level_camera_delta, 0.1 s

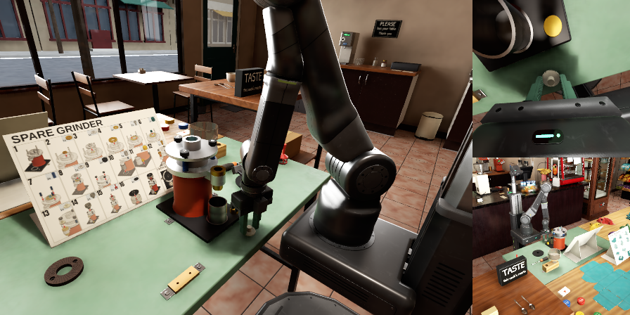R 63 492 576, 0 100 0, 81 0 58, 34. Base. Camera 515, 2 43 90, 100 -5 0

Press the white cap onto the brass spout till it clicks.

R500500499500500500500 B500500500
